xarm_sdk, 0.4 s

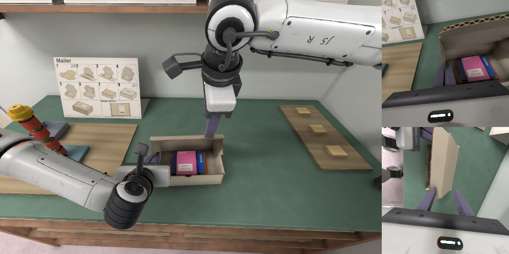R 464 -63 251, 27 0 -96, 96 0 27, 57. L 467 109 95, 81 0 -58, -1 -100 -1, 2. Base. Camera 152 -3 537, 72 -3 -69, -3 -100 0
right.set_servo_cartesian([463.6, -62.6, 250.7, 164.5, -0.1, 90.1])
right.set_gripper_position(380)
left.set_servo_cartesian([466.8, 109.0, 95.4, -178.7, -54.2, -1.6])
left.set_gripper_position(13)
base.move(0.0, 0.0, 0.0)

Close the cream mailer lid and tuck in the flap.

right.set_servo_cartesian([454.5, -62.6, 213.3, 165.5, -0.1, 90.2])
right.set_gripper_position(383)
left.set_servo_cartesian([467.1, 109.0, 94.0, -179.1, -52.7, -1.4])
left.set_gripper_position(0)
